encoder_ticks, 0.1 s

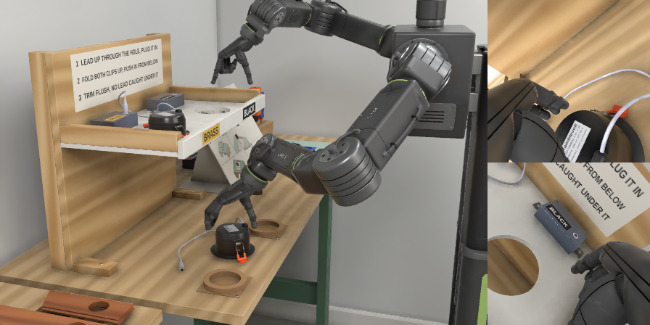R joints 107 30 -90 104 71 -81 70, 539 -40 356, 0 0 -100, 99 11 0, 60, tips 12 -10 103, 13 88 104, 5 36 62, -9 34 55, -18 33 50. L joints 35 59 -62 121 22 -72 72, 464 231 67, 0 0 -100, -99 -14 0, 81, tips 13 12 102, 17 -88 105, 3 -91 104, -11 -92 101, -23 -89 85. Torso joints 843. Base. Camera 106 1460 588, 25 -93 -28, -97 -26 -1
3262,2384,1022,3232,2861,1125,2850,60,12,-10,103,13,88,104,5,36,62,-9,34,55,-18,33,50,2451,2717,1340,3428,2301,1234,2868,81,13,12,102,17,-88,105,3,-91,104,-11,-92,101,-23,-89,85,843,0,0,2048

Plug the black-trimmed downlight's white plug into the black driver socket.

3262,2384,1022,3231,2861,1125,2850,60,13,-10,103,13,89,104,5,36,62,-9,34,55,-18,33,51,2470,2771,1369,3384,2405,1343,2791,81,12,12,103,17,-91,103,3,-92,104,-11,-92,101,-23,-89,85,843,0,0,2048
